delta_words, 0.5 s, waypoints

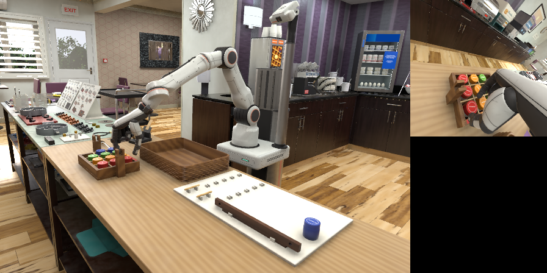R -328 377 1157, 0 100 1, -100 0 8, 29, tips 22 32 176, 21 102 178, 9 63 93, -14 59 83, -31 58 75. Base. Camera 1248, 1 25 97, 100 -3 0

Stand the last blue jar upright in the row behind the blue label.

R up 125t499500501i500500500m499499512r500498511l502497509 B500500500
